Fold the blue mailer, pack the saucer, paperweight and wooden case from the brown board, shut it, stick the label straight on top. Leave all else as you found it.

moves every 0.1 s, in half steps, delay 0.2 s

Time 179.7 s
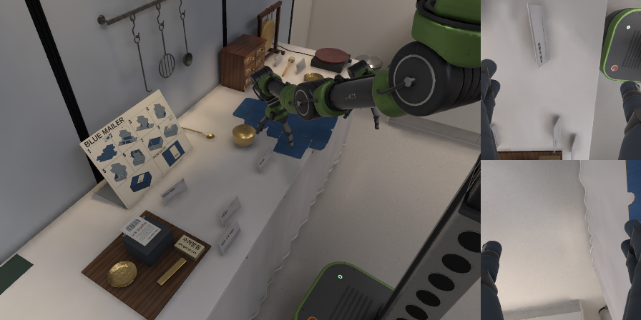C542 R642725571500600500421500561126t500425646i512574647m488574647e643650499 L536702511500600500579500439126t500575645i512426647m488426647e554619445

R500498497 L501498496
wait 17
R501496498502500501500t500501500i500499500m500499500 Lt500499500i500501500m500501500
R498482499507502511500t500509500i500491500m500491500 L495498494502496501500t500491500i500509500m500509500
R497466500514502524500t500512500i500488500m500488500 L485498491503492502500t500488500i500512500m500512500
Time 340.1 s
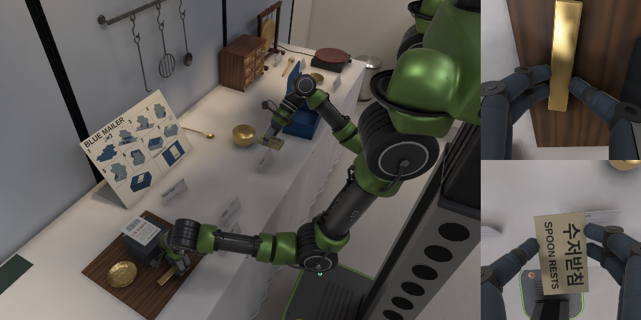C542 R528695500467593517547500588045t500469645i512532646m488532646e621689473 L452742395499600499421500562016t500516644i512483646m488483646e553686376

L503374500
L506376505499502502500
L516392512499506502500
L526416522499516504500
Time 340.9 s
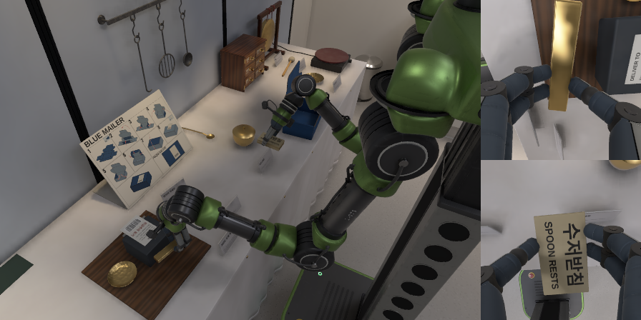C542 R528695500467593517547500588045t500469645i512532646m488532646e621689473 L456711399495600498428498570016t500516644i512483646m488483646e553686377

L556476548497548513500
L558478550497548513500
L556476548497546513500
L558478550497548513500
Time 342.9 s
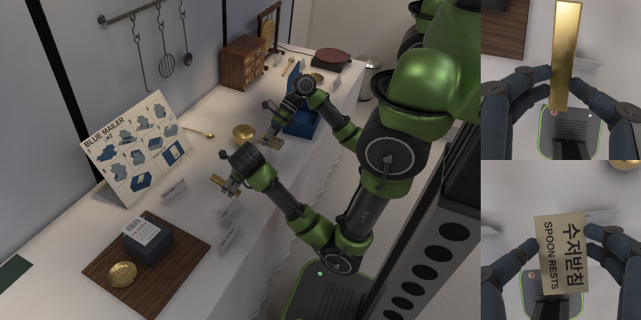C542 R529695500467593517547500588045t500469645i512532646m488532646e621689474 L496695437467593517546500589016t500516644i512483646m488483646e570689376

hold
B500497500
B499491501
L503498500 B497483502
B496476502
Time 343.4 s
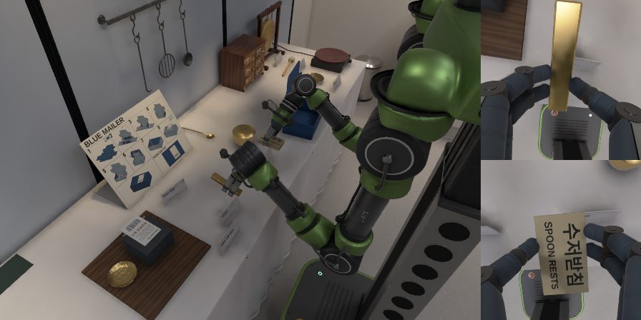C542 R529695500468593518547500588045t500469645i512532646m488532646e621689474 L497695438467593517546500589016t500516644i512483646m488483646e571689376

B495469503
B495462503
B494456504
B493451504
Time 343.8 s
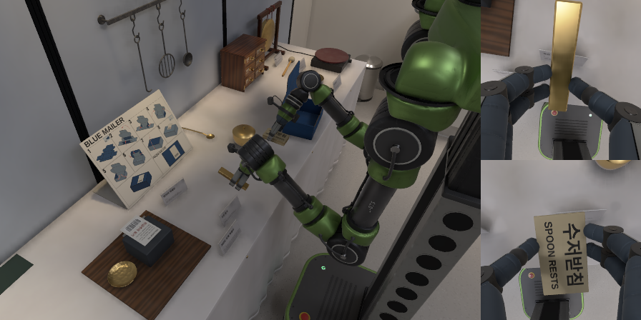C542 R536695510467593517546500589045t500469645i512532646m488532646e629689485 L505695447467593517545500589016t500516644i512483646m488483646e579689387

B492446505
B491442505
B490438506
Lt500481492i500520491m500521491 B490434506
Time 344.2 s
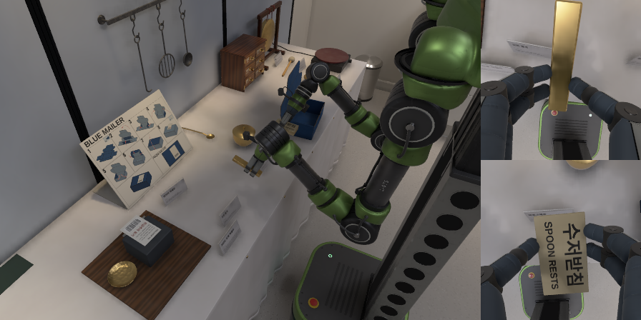C542 R546695525467593517545500589045t500469645i512532646m488532646e638689498 L515695462467593517544500590016t500516644i512483646m488483646e589689399

B490431506
B490429506
B489427507
B489426507
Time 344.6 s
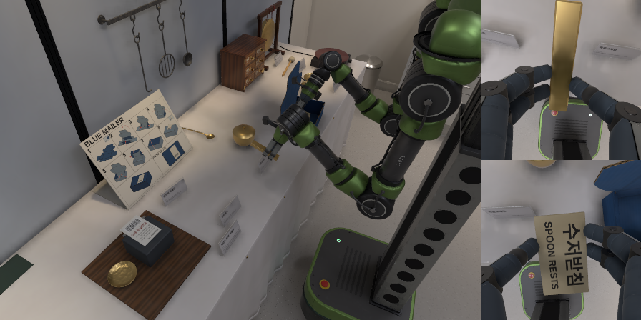C542 R563695550467593516544500590045t500469645i512532646m488532646e657689528 L534695486466593516543500591016t500517644i512483646m488484646e610689428

B489426507
B489427506
B490428506
B490431506
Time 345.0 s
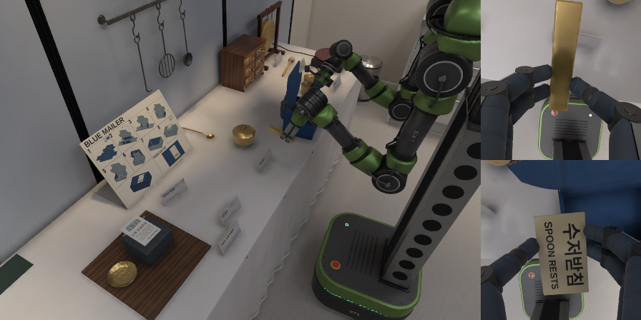C542 R579695575466593515542500591045t500469645i512532646m488532646e673689554 L551695510466593515541500591016t500517644i512483646m488484646e629689453

B490433507
B490436506
B491440505
B492445505
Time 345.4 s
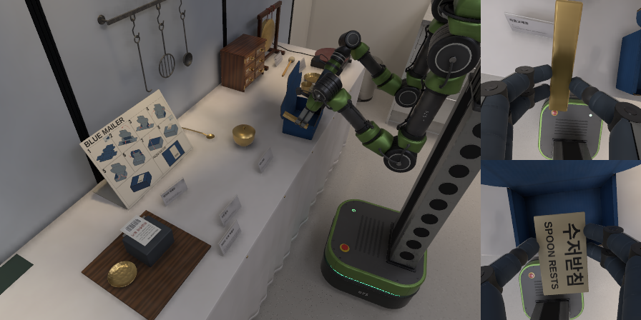C542 R593695598466593515540500592045t500469645i512532646m488532646e687689579 L566695533466593514539500592016t500517644i512483646m488484646e645689477

B493450505
B494456504
B494462503
B495468503
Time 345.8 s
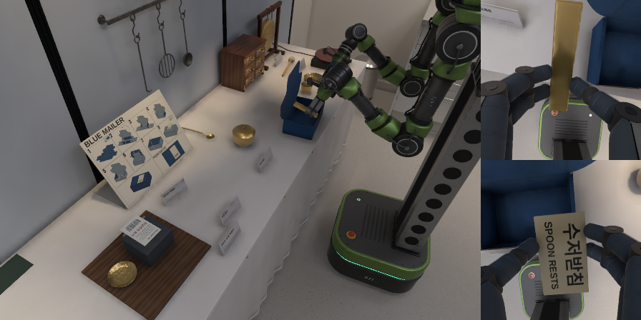C542 R604695615466593514539500592045t500469645i512532646m488532646e698689597 L578695550465593514538500593016t500517644i512483646m488484646e657689495

B496474503
B497481502
B498488501
hold
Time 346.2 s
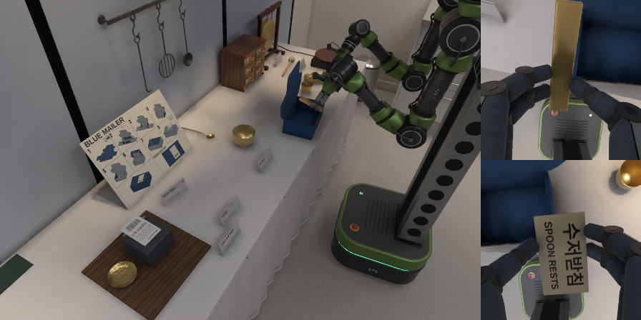C542 R609695624466593514538500592045t500469645i512532646m488532646e703689606 L583695558465593513537500593016t500517644i512483646m488484646e662689503

hold
hold
R490504490 B500500500
R481512483
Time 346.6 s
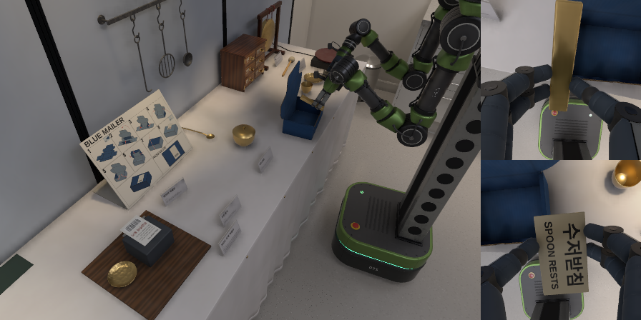C542 R609695625466593514538500592045t500469645i512532646m488532646e704689608 L584695560465593514537500593016t500517644i512483646m488484646e664689506

R457526467500500497500
R438538452498500496500
R420548440498500496500
R415552434496500495500
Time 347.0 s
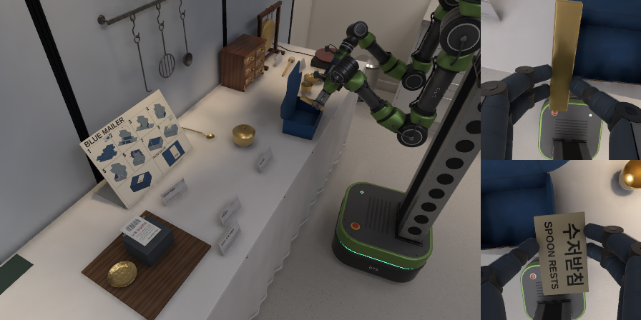C542 R603699621467593514538500592045t500469645i512532646m488532646e701688609 L584695560465593514537500593016t500517644i512483646m488484646e664689506

R413554433
R415552434498500496500
R426554442498500496500
R440556453
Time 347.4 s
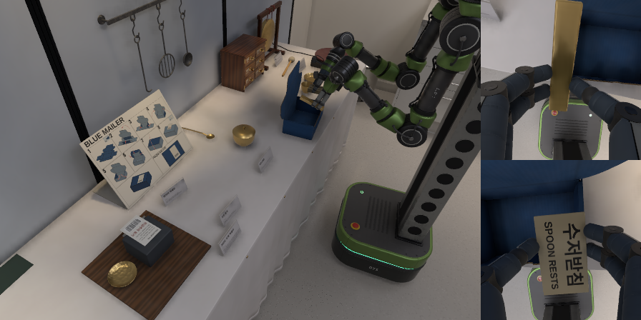C542 R591707611470594513538500592045t500469645i512532646m488532646e694688609 L584695560465593514537500593016t500517644i512483646m488484646e664689506

R463570469
R482582484
R495590494
R501592498
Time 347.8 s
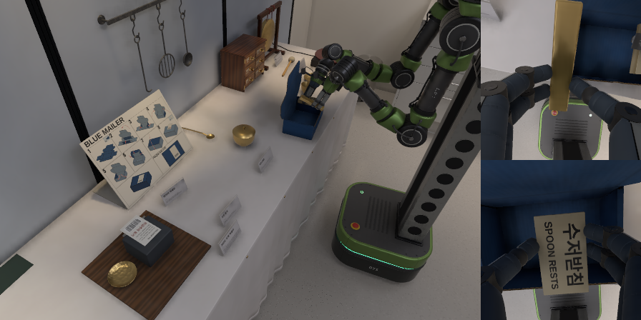C542 R581719603472595512538499592045t500469645i512532646m488532646e687686608 L584695560465593514537500593016t500517644i512483646m488484646e664689506

R503590500
R503584500
R502568501
R502550501
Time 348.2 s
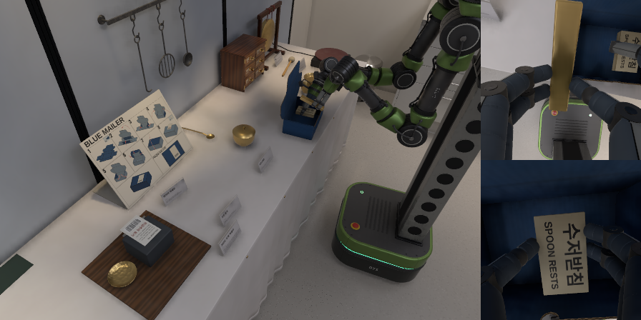C542 R580735603472595512538500592045t500469645i512532646m488532646e689687608 L584695560465593514537500593016t500517644i512483646m488484646e664689506

R503536500
R503526500
hold
hold
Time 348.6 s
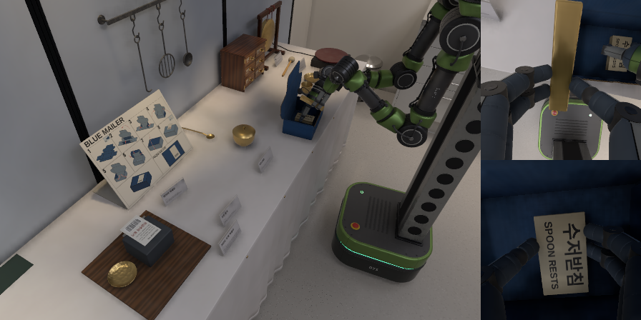C542 R580743603471595512538500592045t500469645i512532646m488532646e689687608 L584695560465593514537500593016t500517644i512483646m488484646e664689506

R503500500
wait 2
Rt500512498i500489498m500488497
R502498501t500501500i500500501m500500501
R502496501t500499500i500502500m500502500
Rt500498500i500503500m500503500
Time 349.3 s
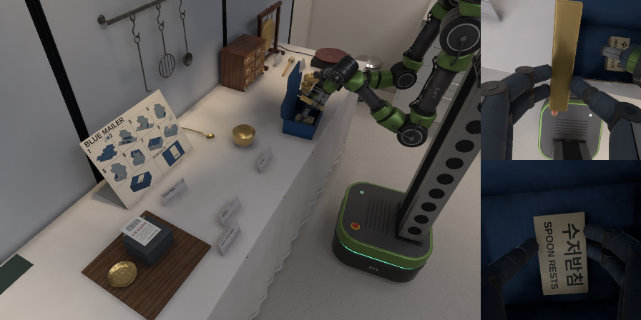C542 R581743603471595512538500592048t500467645i512533647m488533647e690687608 L584695560465593514537500593016t500517644i512483646m488484646e664689506

R501494498t500497500i500503500m500503500
Rt500495500i500504500m500504500
R501494498t500495500
R503492500
R502480501
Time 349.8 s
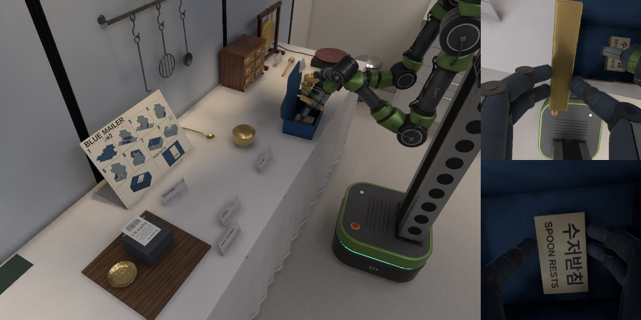C542 R580743603471595512538500592056t500463645i512536646m488537647e689687608 L584695560465593514537500593016t500517644i512483646m488484646e664689506

R502460501 L502498501
R502428501 L501506511498500499500
R502398501 L500518526498500496500i500521490
R508382509502500504500 L498536552496500489500
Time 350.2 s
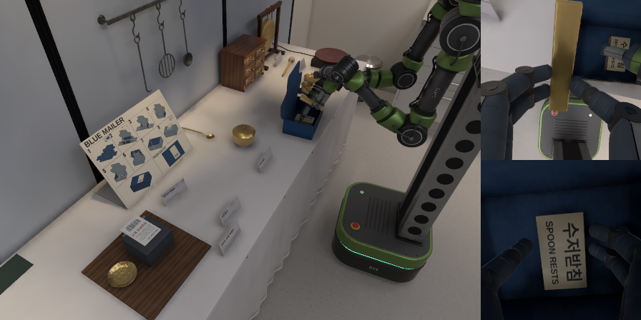C542 R581740603471595512538500592059t500461645i512538646m488538647e690687608 L584695560465593514537500593016t500517644i512483646m488484646e664689506

R518378522504500511500 L495552575494502485500
R534388544508500522500 L493564591492502481500
R547398564512500530500 L494570596492502478500
R557406577516500538500 L496572590492502478500
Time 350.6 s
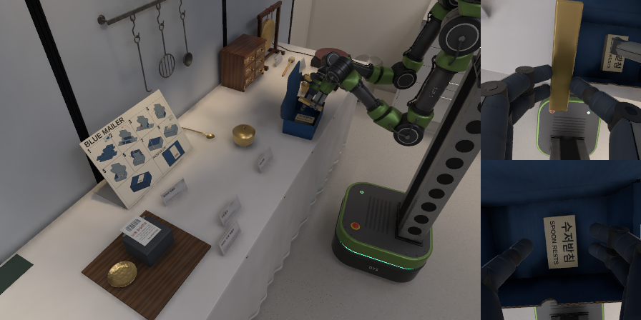C542 R582720605468594513538500592060t500461645i512538646m488538647e692687608 L583702568472595511537500593016t500517644i512484646m488484646e658688510

R560410582518500539500 L497574576492502478500
R560412582518500542500 L496580550489502471500
R557416580518500539500 L496586528487500467500
R547430564516500532500 L497590510490500474500
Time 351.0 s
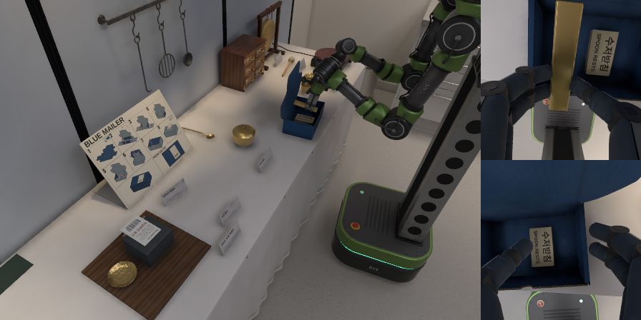C542 R589706617451585519538500593060t500461645i512538646m488538647e702688608 L582713582483598506538501592016t500517644i512484646m488484646e652687515

R534448547512500524500 L500590503
R520470526 L501590498
L502584497
L502570497
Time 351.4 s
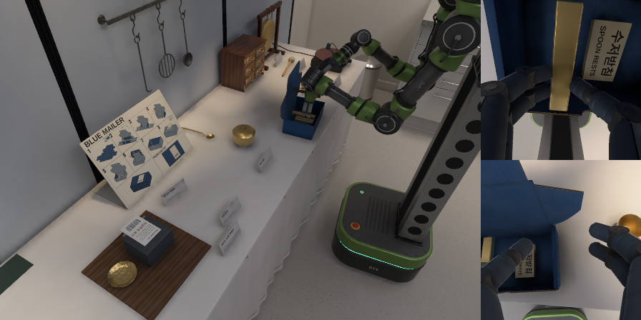C542 R597693629435571526537500593060t500461645i512538646m488538647e714688605 L582730585499600500539500592016t500517644i512484646m488484646e646685519

L501552498
L501536498
L500524500
L501514498
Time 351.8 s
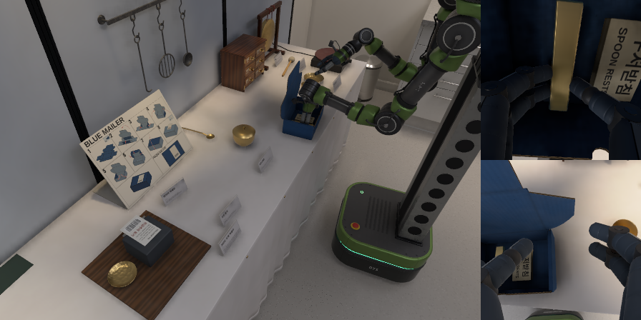C542 R597692630434570527538500593060t500461645i512538646m488538647e715688605 L582741585499600500539500592016t500517644i512484646m488484646e646685519

hold
hold
hold
Lt500490496i500510496m500510496
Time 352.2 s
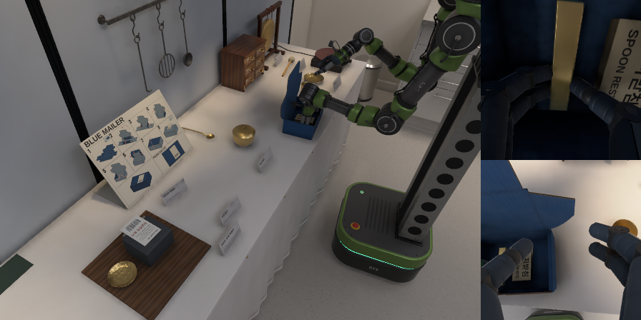C542 R597692630434570527538500593060t500461645i512538646m488538647e715688605 L582745585498600500539500592016t500517645i512484645m488484646e647685519

Lt500499500i500501500m500501500
L503496500t500501500i500499500m500498500
Lt500502500i500497500m500497500
L503496500t500503500i500497500m500497500
L501494498
Li500498500m500498500
L501492498t500502500i500498500m500498500
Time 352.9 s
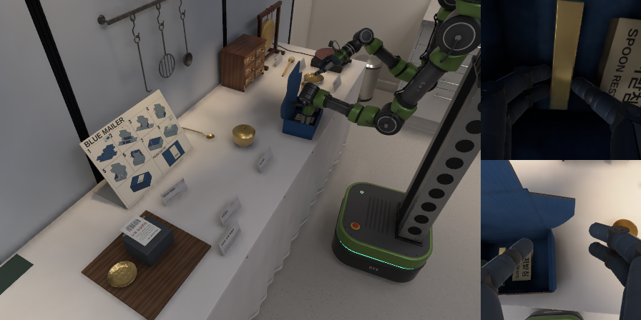C542 R597692630434570527538500593060t500461645i512538646m488538647e715688605 L582744585498600500539500592023t500521645i512481646m488480646e647685519

L501480498i500498500m500498500
L500462500t500502500
L500430500i500498500m500499500
L501402498
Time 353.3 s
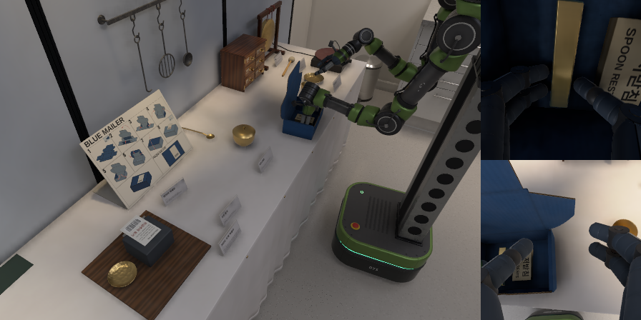C542 R597692630434570527538500593060t500461645i512538646m488538647e715688605 L582743585498600501539500592027t500523645i512479646m488479646e647685519

L499382492504500505500
L493378482506500515500m500499500
L487384465514500531500
L481394450520500549500
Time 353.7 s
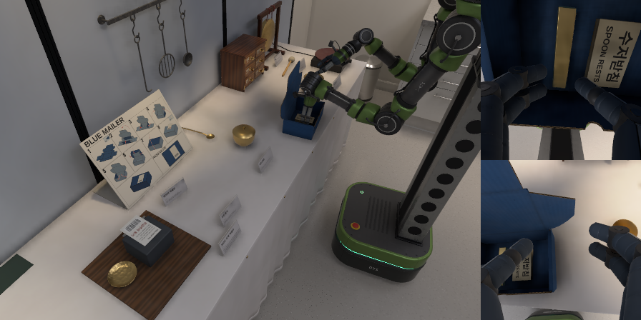C542 R597692630434570527538500593060t500461645i512538646m488538647e715688605 L581727585496600502539500592030t500524645i512477646m488478646e647685519

L478402440525500560500
L475404435527498566500
L471406432529498568500
L472410435527498566500
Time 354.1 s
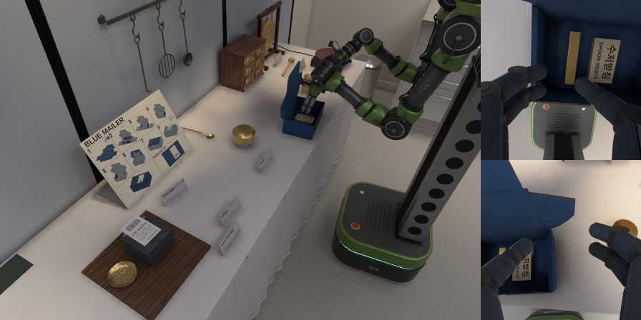C542 R597692630434570527538500593060t500461645i512538646m488538647e715688605 L577709577470595513539500592030t500524645i512477646m488477646e658688510

L476426446523500556500
L482444458515500542500
L490466474510500526500
hold
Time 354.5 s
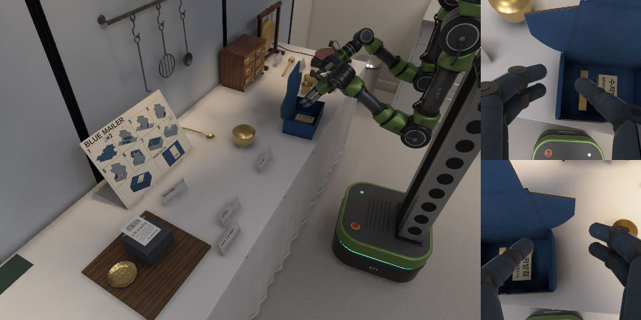C542 R597692630434570527538500593060t500461645i512538646m488538647e715688605 L572694567439575525538500592030t500524645i512477646m488477646e671689503

hold
hold
hold
hold
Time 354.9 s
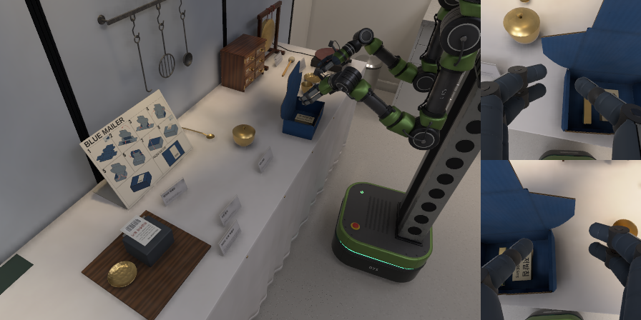C542 R597692630434570527538500593060t500461645i512538646m488538647e714688605 L571691565433569527538500593030t500524645i512477646m488477646e673688502

hold
L502502501
hold
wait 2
L503498500
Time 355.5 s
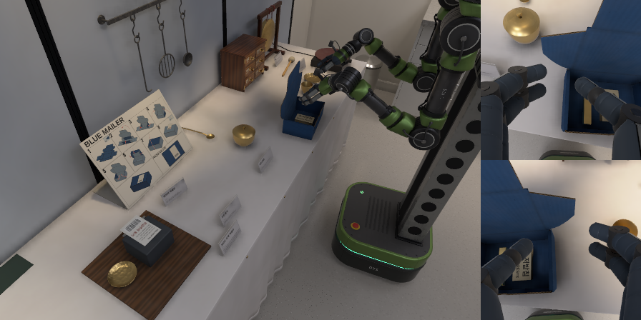C542 R597692630434570527538500593060t500461645i512538646m488538647e715688605 L571692565433569527538500593030t500524645i512477646m488477646e673688502

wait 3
B501504500
B502510499
B503517499
B503522498
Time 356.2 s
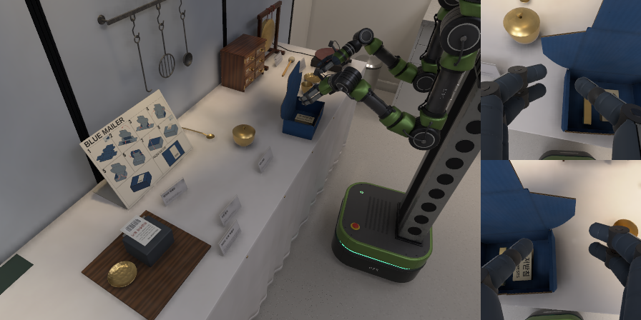C542 R597692629434570527538500593060t500461645i512538646m488538647e714688603 L570691565433569527538500593030t500524645i512477646m488477646e672688500

B504528498
B505533498
B506537498
B507542497
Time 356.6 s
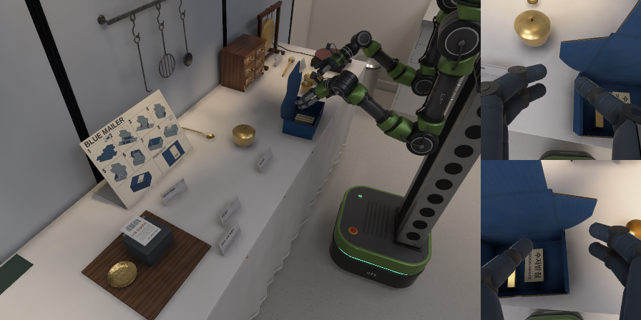C542 R592692621434570527538500592060t500461645i512538646m488538647e710688597 L565692557434569528538500592030t500524645i512477646m488477646e668688494

B508547496
B508551496
B509555496
B509559496
